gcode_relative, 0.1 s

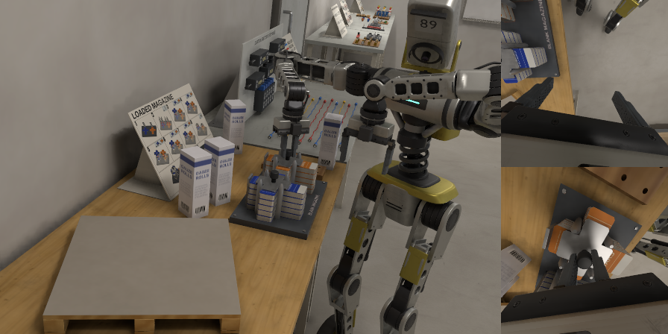R 291 -288 138, 2 3 -100, -92 39 0, 25. L 368 46 247, 0 0 -100, -25 97 0, 110. Base. Camera 1496 731 771, -65 -64 -40, -73 68 9

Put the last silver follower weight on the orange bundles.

T1 G91 G1 X0.0 Y0.0 Z0.0 A0.0 B0.0 C0.0 S35.3
